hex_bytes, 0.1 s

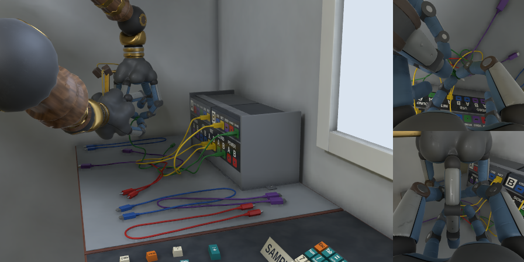R -188 217 1149, 28 17 95, 65 70 -31, 44, tips 0 -32 179, 32 0 179, 0 32 179, -31 0 179. L -181 245 1201, 0 100 0, -96 0 29, 4, tips 0 7 161, 115 0 177, 0 -17 162, -115 0 177. Base. Camera 1209, -1 23 97, 100 3 0

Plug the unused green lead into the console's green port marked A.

7D582883E8047F6803D2480080E8007F28008008007F08008118008008047FF7FE800800800FFF800800800800800800800800800800800800800800800
